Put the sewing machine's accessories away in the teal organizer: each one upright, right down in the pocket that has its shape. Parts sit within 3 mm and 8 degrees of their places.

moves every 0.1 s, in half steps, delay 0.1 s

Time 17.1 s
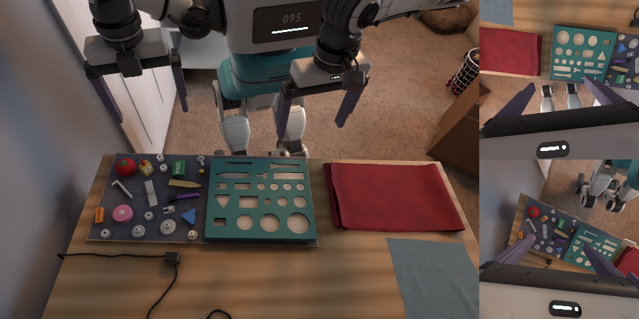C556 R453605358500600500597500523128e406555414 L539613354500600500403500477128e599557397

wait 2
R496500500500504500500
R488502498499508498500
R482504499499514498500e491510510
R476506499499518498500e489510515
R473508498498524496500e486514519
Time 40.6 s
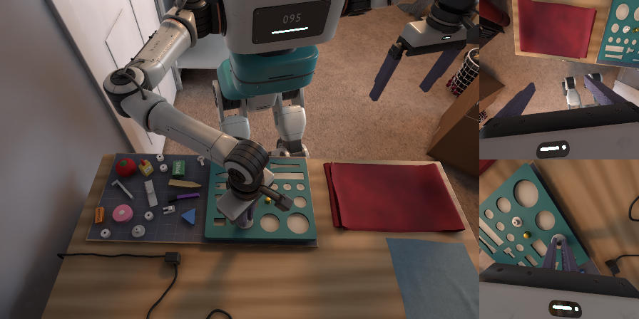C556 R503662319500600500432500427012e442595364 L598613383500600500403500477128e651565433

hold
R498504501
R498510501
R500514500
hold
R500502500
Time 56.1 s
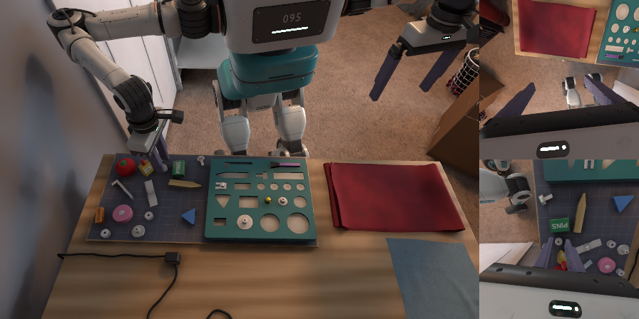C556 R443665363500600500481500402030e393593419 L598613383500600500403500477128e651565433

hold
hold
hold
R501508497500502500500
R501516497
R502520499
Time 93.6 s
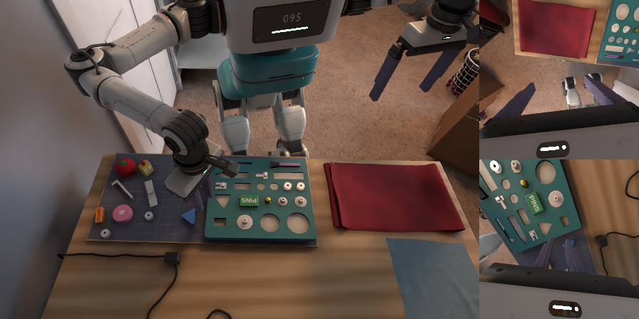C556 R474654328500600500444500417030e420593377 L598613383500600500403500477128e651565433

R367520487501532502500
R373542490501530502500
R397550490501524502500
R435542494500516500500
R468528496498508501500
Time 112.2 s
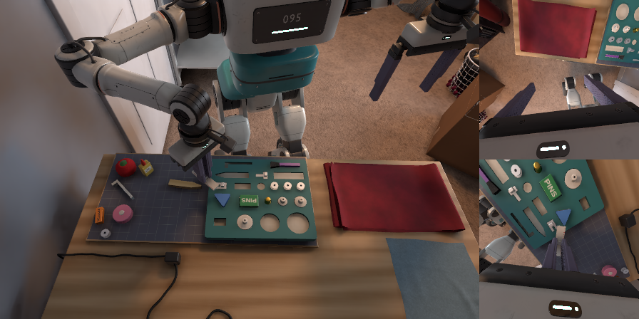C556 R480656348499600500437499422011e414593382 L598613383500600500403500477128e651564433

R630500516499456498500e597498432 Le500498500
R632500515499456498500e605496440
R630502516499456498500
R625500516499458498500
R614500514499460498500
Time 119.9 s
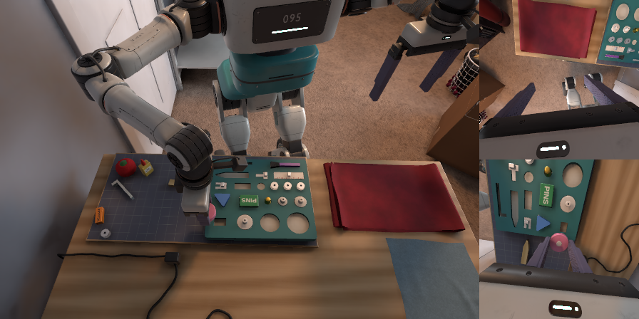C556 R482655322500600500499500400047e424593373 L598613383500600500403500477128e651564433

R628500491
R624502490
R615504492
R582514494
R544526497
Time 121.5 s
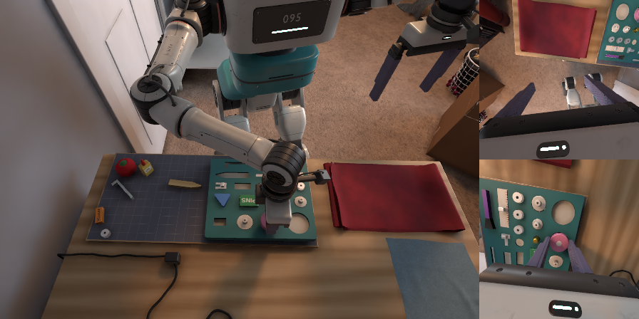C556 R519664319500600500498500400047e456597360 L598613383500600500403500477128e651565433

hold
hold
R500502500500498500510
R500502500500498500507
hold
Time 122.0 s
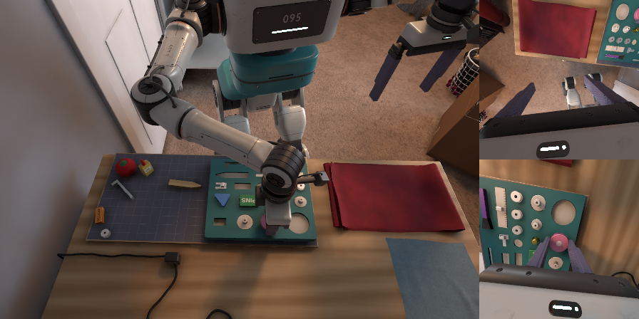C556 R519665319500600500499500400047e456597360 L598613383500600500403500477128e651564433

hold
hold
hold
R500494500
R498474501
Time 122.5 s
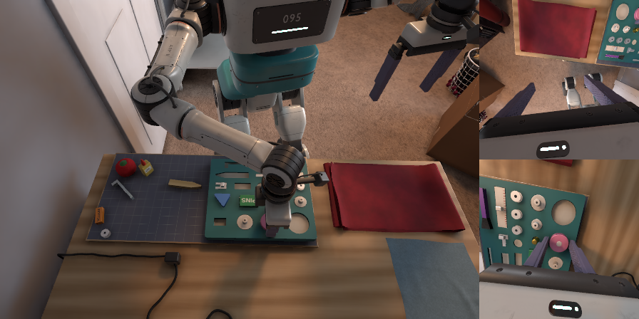C556 R519665319500600500499500400054e456598360 L598613383500600500403500477128e651565433

R491450504500498500475
R464434517500490500500
R433432532500480500500e426462520
R402442545500470500500
R382456555501464502500
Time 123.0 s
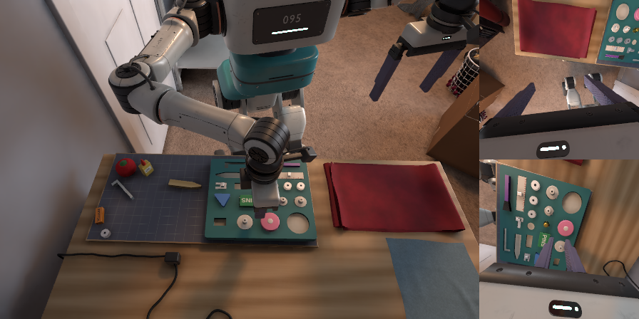C556 R509651324500600499510499401029e447591362 L599614383500600500403500477128e651565433

R373476559503462501500
R372492561503462501500
R370500562503462501500
R372502561503462501500
R371502559503460501500
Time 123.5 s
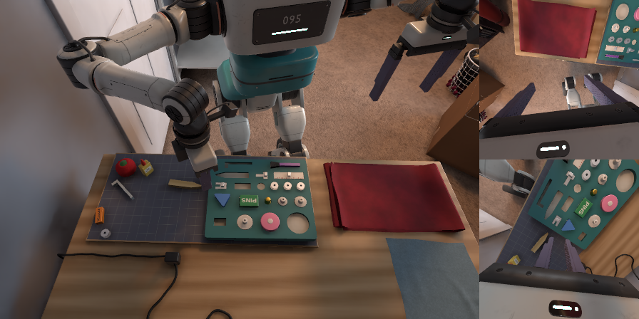C556 R474646340501600499544499410029e416591381 L598613383500600500403500477128e651565433

R371502559501460502500
R372502561501462502500
R375502560503464501500
R393508550503468501500
R416514539501474502500
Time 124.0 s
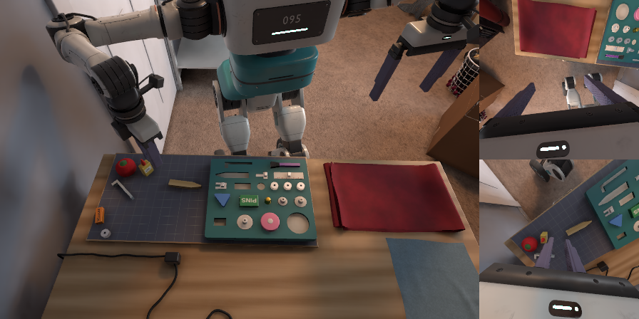C556 R440647356501600499573499432029e395593412 L598613383500600500403500477128e651565433

R451520522502486504500
R480522510
R496514502501498502500
hold
R500500500
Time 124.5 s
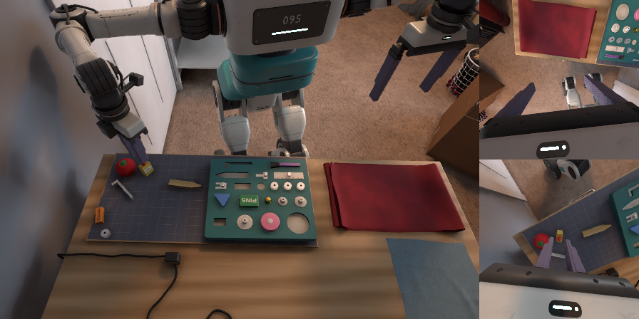C556 R431651361500600500579500439029e392594424 L599613383500600500403500477128e651565433

hold
R500502500
R502514499
R502526499
R500536500
R499542498
R500546500
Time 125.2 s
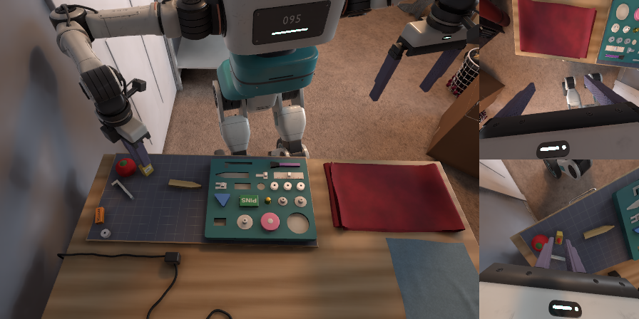C556 R431656360500600500579500439029e392594425 L598613383500600500403500477128e651565433

R500544500
R500534500
R500522500
R500510500
R500502500
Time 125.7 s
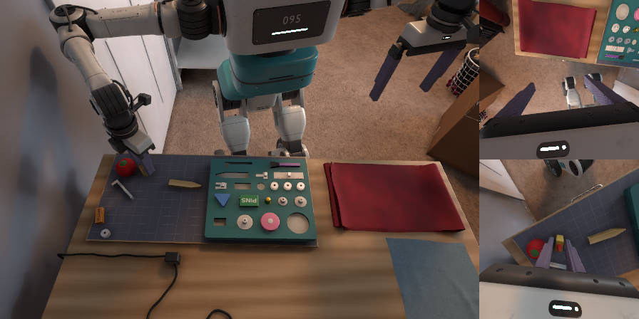C556 R431666361500600500579500439029e392594425 L598613383500600500403500477128e651565433

R500500500
R500500500500500500485
hold
hold
hold
hold
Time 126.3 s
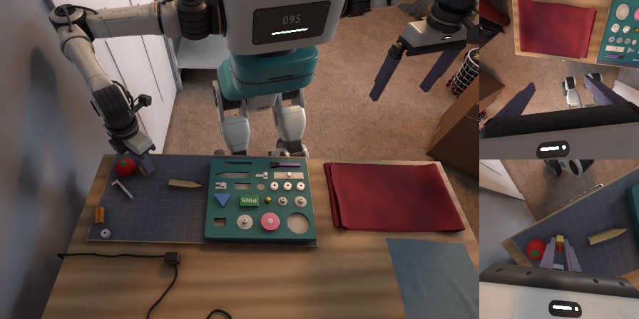C556 R431666360500600500579500439018e392594425 L598613383500600500403500477128e651565433

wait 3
R501476497500502500500
R507450495500504500500
R530436479500514500500
R557436459502526499500
R581450439502538499500e531494396
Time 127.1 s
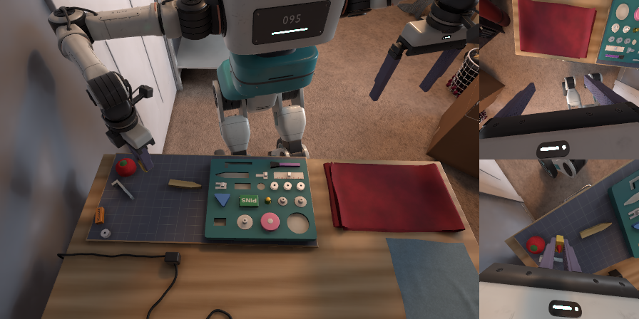C556 R436655357500600500574500433018e393594421 L598613383500600500403500477128e651565433

R598466428500546500500e545486384 Le503496501
R605482424498550501500
R605494424497552499500
R605506424499550498500
R604516423499550498500
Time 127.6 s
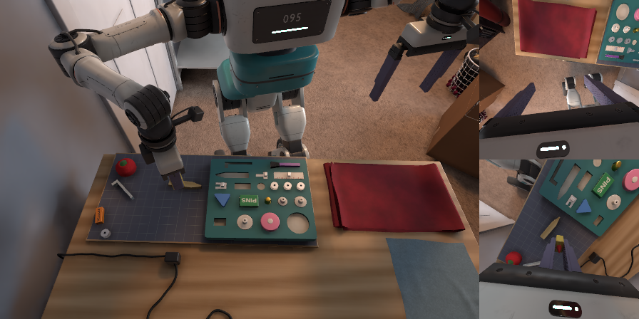C556 R463649337499600501537501407018e407592391 L598613383500600500403500477128e651564433

R601534424497548499500
R593550432497544499500
R565550452497532499500e560510456
R536540472497518499500
R514522488497508499500
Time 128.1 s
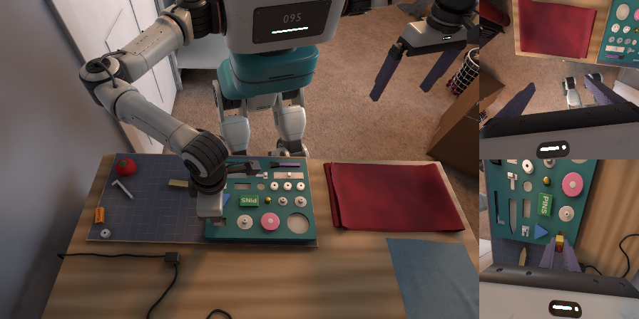C556 R486659321499600501501501400018e429594370 L599613382500600500403500477128e651564433

hold
hold
hold
hold
R499502498
R497506499
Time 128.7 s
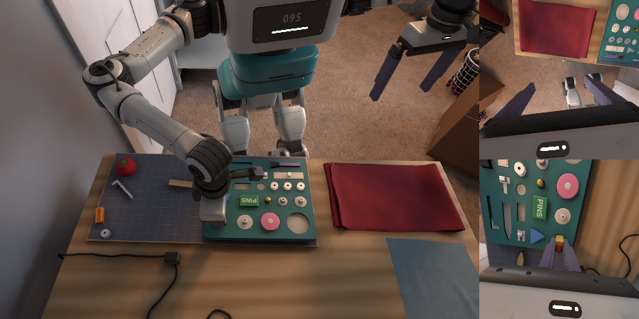C556 R487661320500600500499500400018e431594369 L598613383500600500403500477128e651564433

R500510500
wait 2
R500500500
hold
R500502500
R500508500
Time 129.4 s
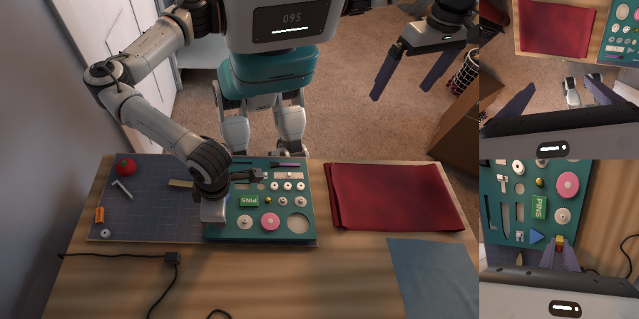C556 R487662320500600500499500400018e431595369 L598613383500600500403500477128e651564433

R500514500
hold
hold
R498502501500500500510
R498502501499500498507
hold
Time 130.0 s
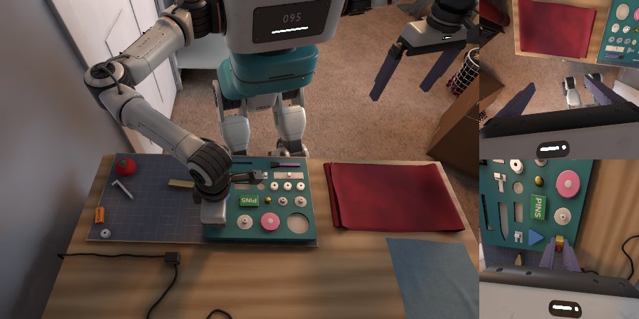C556 R487664320500600500499500400018e431596369 L599613383500600500403500477128e651564433

R500502500
hold
hold
R500494500
R500474500
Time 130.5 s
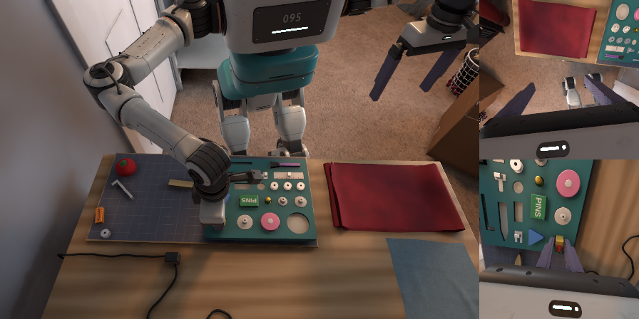C556 R487664320500600500499500400025e430596370 L598613383500600500403500477128e651564433

R500452500
R500438500
R500434500
R499446503
R493462505501498502540
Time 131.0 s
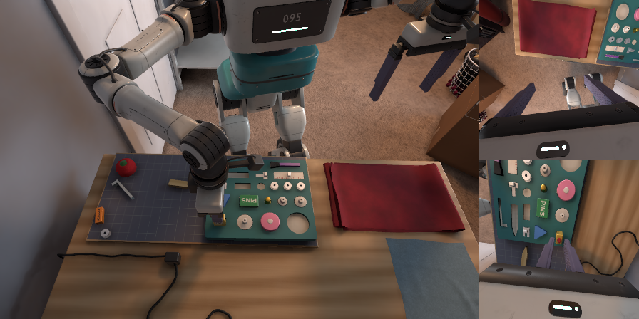C556 R487650320501600500499500400025e430591370 L598613383500600500403500477128e651564433

R468480517501496502540
R439494536500492500540
R412500553500488500540
R396500562502486499524
R389500567502484499500
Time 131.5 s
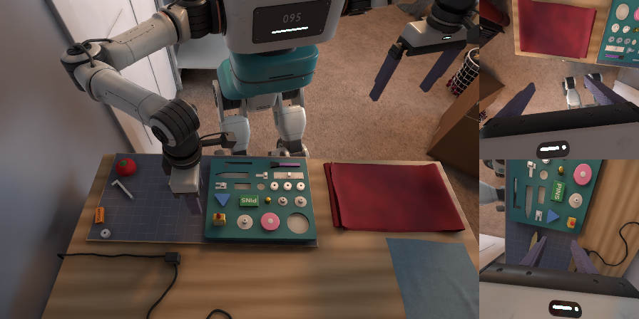C556 R471646329500600499506499400065e419590377 L598613383500600500403500477128e651564433

R387502568501484502500
R387502568501484502500
R387500568503484501500
R389506567503484501500
R389516567503486501500
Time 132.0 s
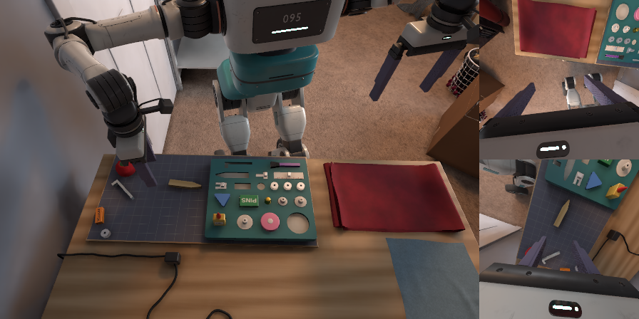C556 R440646347500600499521499402066e398592405 L598613383500600500403500477128e651565433

R393534565503486501500
R403548559500486500500e483510600 Le501500502
R431546541500490500500
R460536523501494502500
R482522509
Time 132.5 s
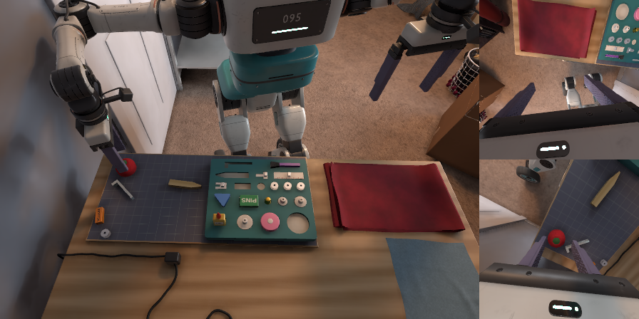C556 R416656362501600500532499405066e392594433 L598613383500600500403500477128e651565433

hold
hold
hold
R502510499
R502524499
R502534499
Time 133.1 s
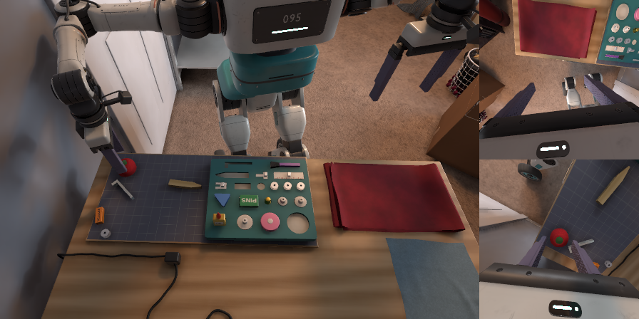C556 R415659363500600500533500406066e391594434 L599613383500600500403500477128e651564433

R502536499
R500530500
R500522500
R500512500
hold
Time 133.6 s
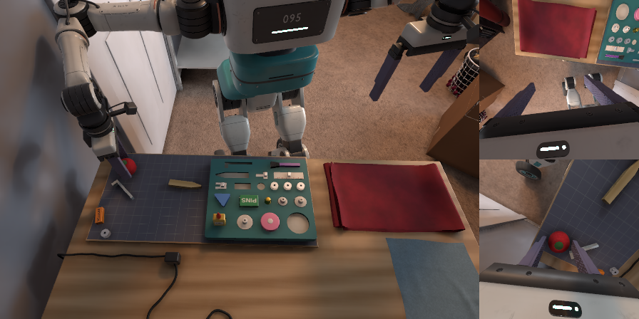C556 R415667363500600500533500406066e391593434 L598613383500600500403500477128e651564433

hold
R500500500500500500485
hold
hold
hold
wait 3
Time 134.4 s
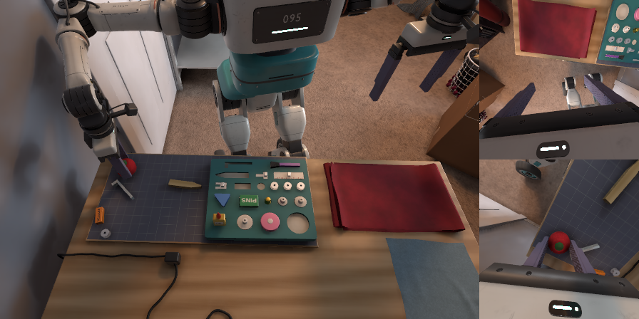C556 R415668363500600500533500406054e391593434 L598613383500600500403500477128e651564433

hold
R502476499
R509454496
R536444487
R566448477
R596462465
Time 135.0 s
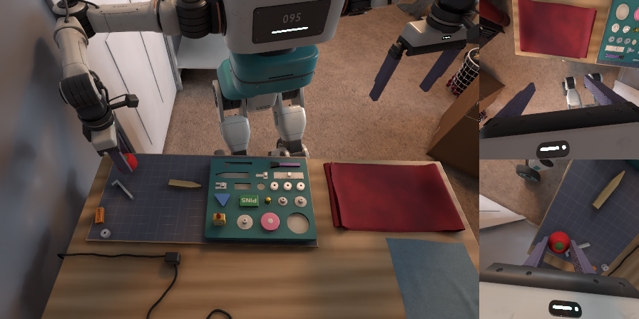C556 R421658361500600500533500406054e392593432 L598613383500600500403500477128e651564433

R616480457
R626494455
R626498455499500498500
R626500455e551492393 Le500500500
R626500455
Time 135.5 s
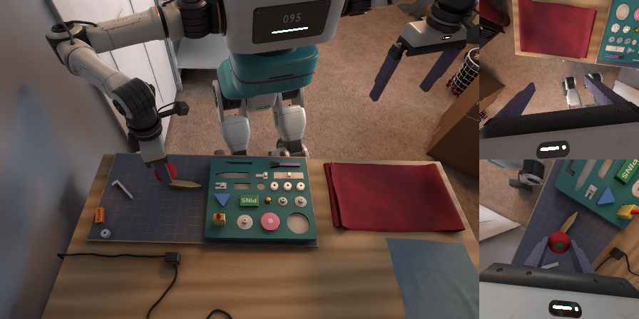C556 R453654349499600501533501406054e399594404 L598613383500600500403500477128e651564433

R626498455
R626500455
R624500456
R624500456
R626502455e605490433
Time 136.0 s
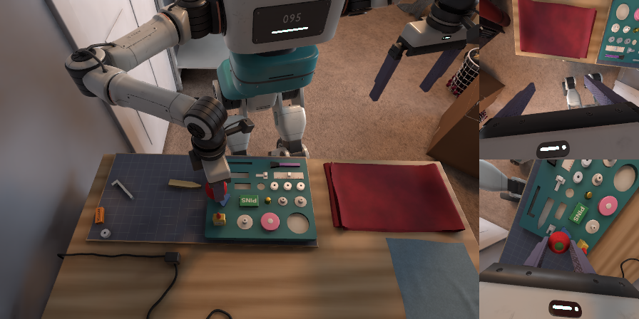C556 R488654337499600501533501406054e421592376 L598613383500600500403500477128e651564433

R626502455
R626498453
R624500454
R620502455
R611504459
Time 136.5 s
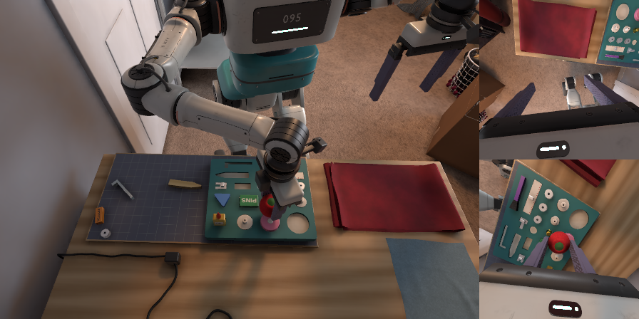C556 R523654324499600501533501405054e454590361 L598613383500600500403500477128e651564433

R577518471
R543532483
R515536489
R502530495499500498500
R499518498
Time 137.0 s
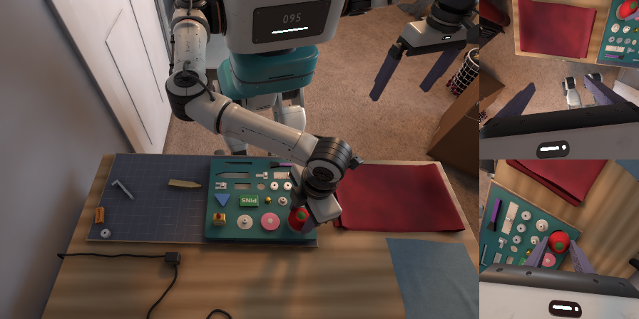C556 R537661319499600500533500406054e475593359 L598613383500600500403500477128e651564433

hold
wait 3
R500502500
R500506500
R500510500
R500512500
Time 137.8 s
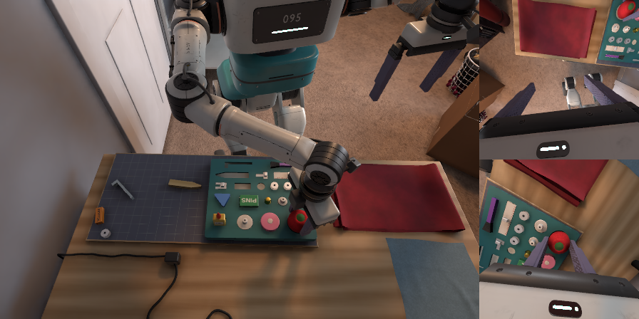C556 R537663319500600500533500406054e474595359 L598613383500600500403500477128e651564433

R500512500
hold
hold
R500502500500500500510
R500502500500500500508
hold
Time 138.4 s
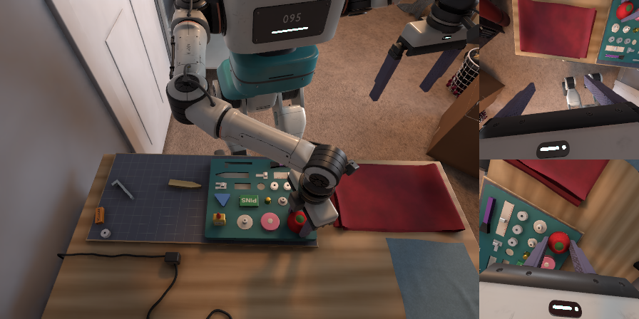C556 R537665319500600500533500406054e474596359 L598613383500600500403500477128e651564433

hold
R500500500
hold
R500494500
R500474500
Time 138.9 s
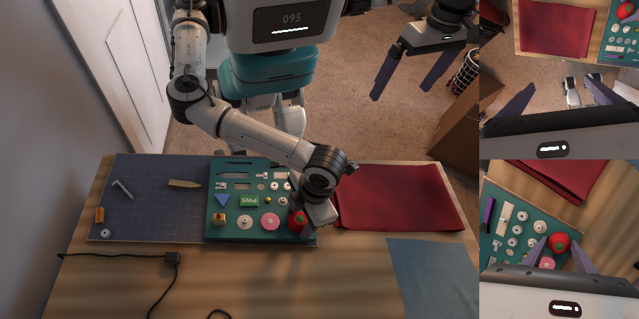C556 R537665319500600500533500406062e474596359 L598613383500600500403500477128e651564433

R497452499500500500468
R485438500
R467434498
R429444496
R392460495
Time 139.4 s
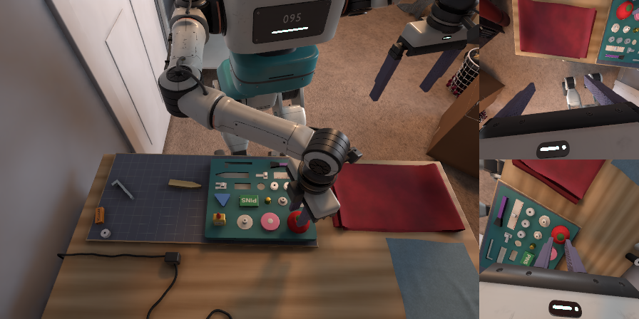C556 R534652319500600500533500406030e471590359 L599613383500600500403500477128e651564433

R372480494
R366494494
R366500494
R365500493
R363500493
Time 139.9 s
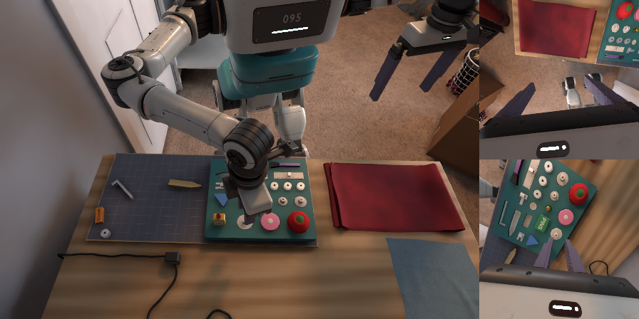C556 R500647317500600500533500406030e442588364 L598613383500600500403500477128e651564433

R364500495
R366500494
R365500493
R365502493e447498544
R365506493e453500543
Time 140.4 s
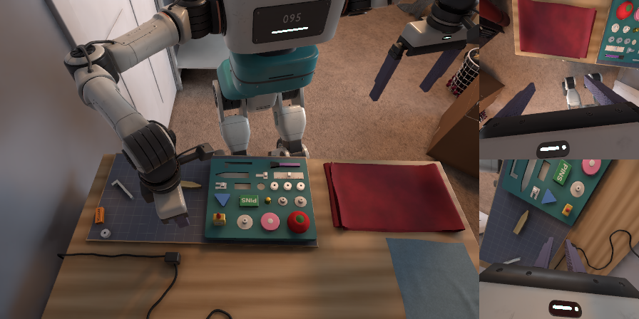C556 R462647315501600500533500406030e420590377 L598613383500600500403500477128e651564433

R365524493e461506537
R366546494
R370560495
R381566495
R416558495
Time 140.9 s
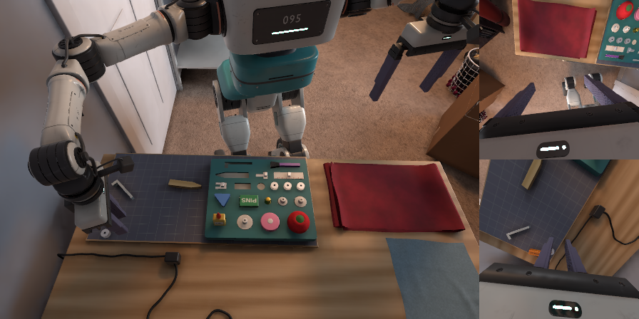C556 R425656314501600501533500406030e410592387 L598613383500600500403500477128e651565433

R453542496
R481522497
hold
hold
hold
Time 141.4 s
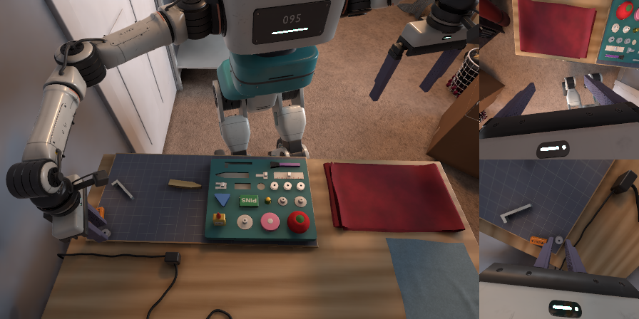C556 R413665313500600500533500406030e409595388 L598613383500600500403500477128e651565433

R503508501
R503516501
R500520500500498500500
R500516500
R502508499
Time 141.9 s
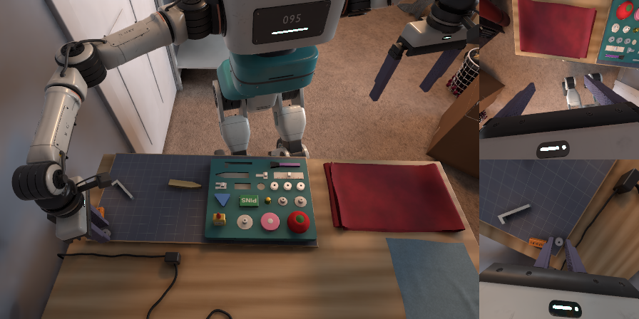C556 R413668313500600500533500406030e409596388 L598613383500600500403500477128e651565433

R500502500
R500500500500500500483
hold
hold
hold
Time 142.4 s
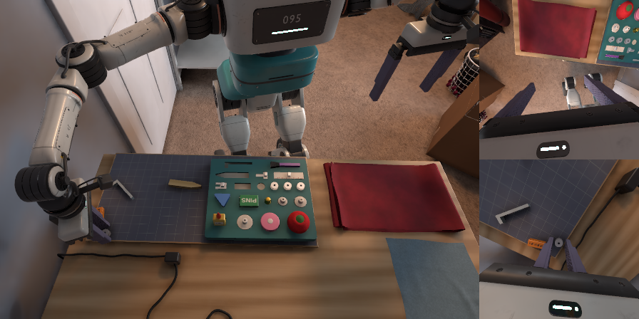C556 R413669313500600500534500406025e409596388 L598613383500600500403500477128e651565433

hold
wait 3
R503478501
R510456503
R535446512
R567448520
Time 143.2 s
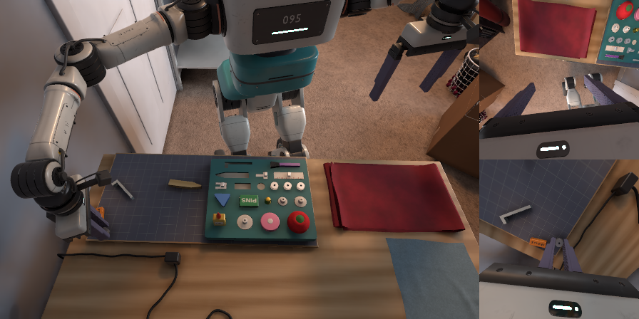C556 R414664313500600500534500406019e408595388 L598613383500600500403500477128e651565433

R596464530
R617482538e499492503
R627492541e506492493
R627498541e513496484
R627502541e522500474
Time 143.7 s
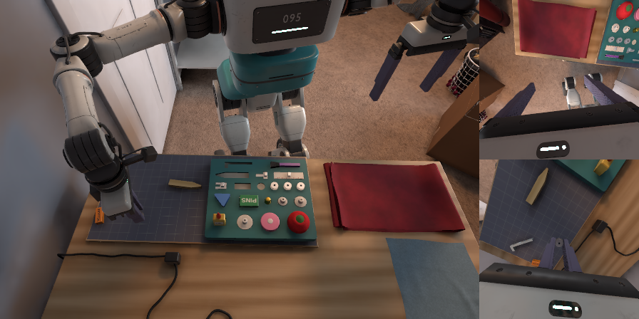C556 R441656322499600499534500406019e408592389 L598613383500600500403500477128e651564433

R629502540e528502467
R627500541e536498461
R627502541
R626500539
R627500541
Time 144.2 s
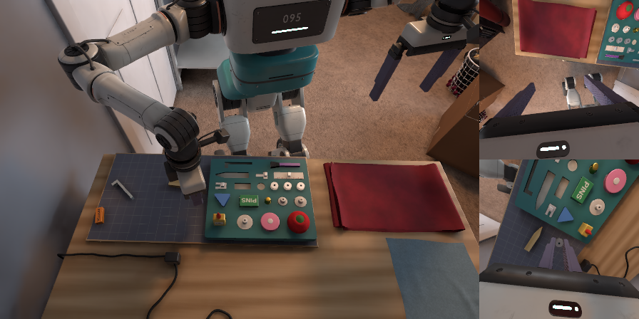C556 R476656333499600500534500406019e417592379 L598613383500600500403500477128e651564433

R625500542
R622504539499502498500e578498453
R604516533e571502462
R582528525e562508472
R547532513
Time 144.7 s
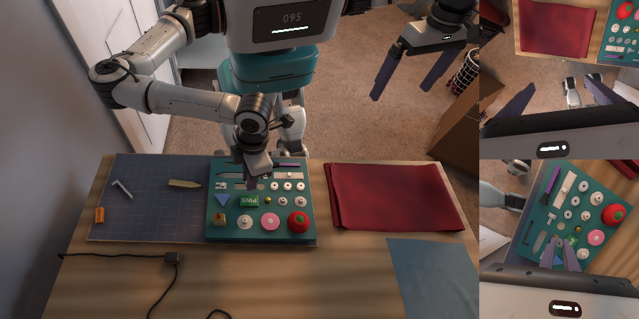C556 R509658344499600500533500406019e437592366 L599613383500600500403500477128e651564433

R518528506
R503516501
hold
R499500498
hold
